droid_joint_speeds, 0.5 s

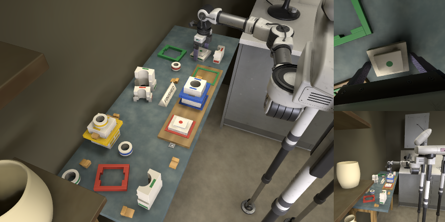R joints 86 93 -92 76 -86 88 0, 651 -456 19, 1 0 -100, -17 -98 0, 110. Torso joints 670. Base. Camera 356 678 830, 27 -61 -74, -92 -40 0

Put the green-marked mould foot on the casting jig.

[0.00, 0.00, 0.00, 0.00, 0.00, 0.00, -0.01, 0.37, 0.000, 0.000, 0.000, 0.000]
